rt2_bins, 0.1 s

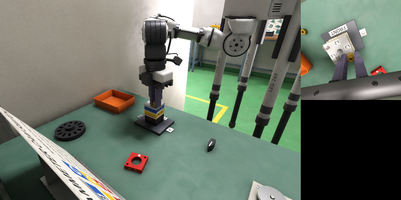R 691 70 110, -1 0 -100, -22 97 0, 16. Base. Camera 945 510 390, -41 -78 -47, -88 48 -1

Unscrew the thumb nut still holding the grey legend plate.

0 128 128 128 128 128 174 254 128 128 128
